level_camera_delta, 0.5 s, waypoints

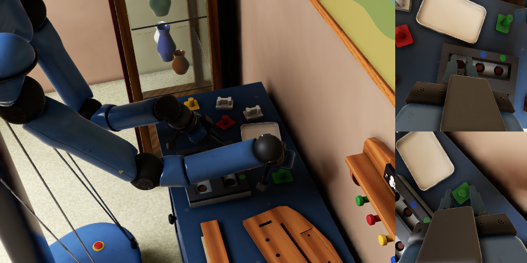R 156 1125 1137, 23 79 57, 93 -2 -36, 37. L -23 1124 1237, 62 77 13, 21 -1 -98, 20. Base. Camera 1198, -5 65 76, 100 8 0

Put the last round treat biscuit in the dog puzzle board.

R502507504501502502500 L502509501500500501498 B500500500
